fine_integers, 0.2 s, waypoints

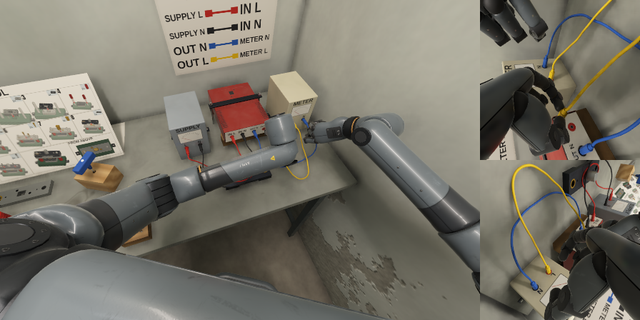R 658 -152 131, 85 12 -51, -32 88 -34, 28, tips 17 16 108, 27 76 109, 6 44 75, -13 40 67. L 644 3 99, 46 52 -71, -65 75 13, 0, tips 17 -34 108, 25 -56 109, 6 -46 63, -14 -43 56. Base. Head 12 55. Camera 121 15 634, 56 12 -82, 21 -98 0
65791,-15248,13127,-5622,20303,-1632,2766,1715,1610,10765,2667,7643,10933,560,4409,7485,-1308,4001,6667,64424,350,9941,-7829,22944,4891,9,1722,-3415,10780,2474,-5598,10907,560,-4550,6305,-1360,-4317,5572,0,0,0,2073,9557

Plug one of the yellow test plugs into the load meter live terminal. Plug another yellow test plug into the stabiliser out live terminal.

65827,-15189,13124,-5622,20301,-1625,2829,1720,1598,10785,2676,7686,10944,560,4411,7497,-1321,3998,6609,64660,964,8106,-7760,23053,4824,0,1950,-4449,10280,2374,-4604,10228,560,-4548,6315,-1359,-4320,5564,-11,0,-5,2059,9553
